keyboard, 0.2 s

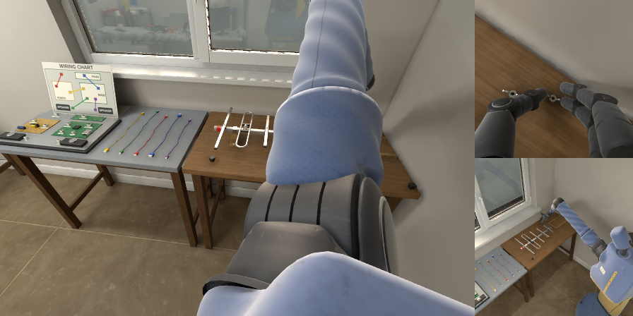R 456 622 1049, -6 82 57, 92 -17 34, 24, tips 0 -24 176, 15 21 177, -15 24 178. Base. Head -63 40. Camera 653, 0 65 76, 100 0 0

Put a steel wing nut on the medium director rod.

> a4 r14 s6 x15
